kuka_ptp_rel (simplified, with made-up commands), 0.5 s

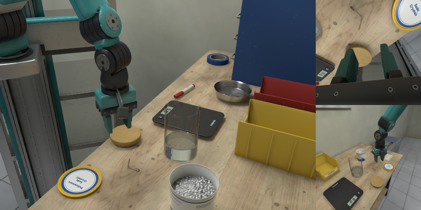R joints -42 41 116 0 24 32, 534 175 138, -1 0 -100, 18 -98 0, 42. Torso joints 857. Camera 1196 86 577, -83 25 -50, 29 96 0

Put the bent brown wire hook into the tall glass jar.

PTP_REL {A1 0.12, A2 12.13, A3 -9.46, A4 0.20, A5 -2.82, A6 -2.70}
